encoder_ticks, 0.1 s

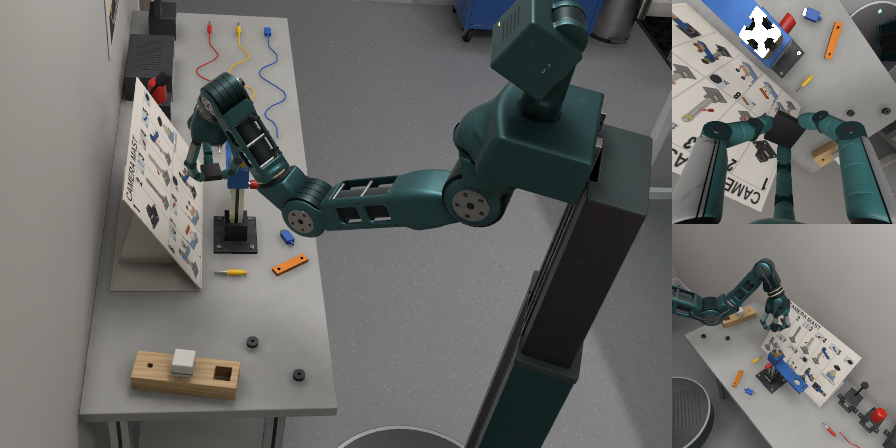R joints 5 52 89 -30 -108 -150, 607 -103 269, 2 0 -100, -60 80 -1, 36, tips 0 -24 151, 25 14 152, -24 14 152. Torso joints 666. Base. Camera 74 1103 1360, 15 -72 -68, -94 -31 12
2109,2641,3058,1705,821,341,36,0,-24,151,25,14,152,-24,14,152,666,0,0,2048

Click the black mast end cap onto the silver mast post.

2174,2674,3026,1712,823,332,22,0,-10,145,-4,3,138,4,3,138,666,0,0,2048
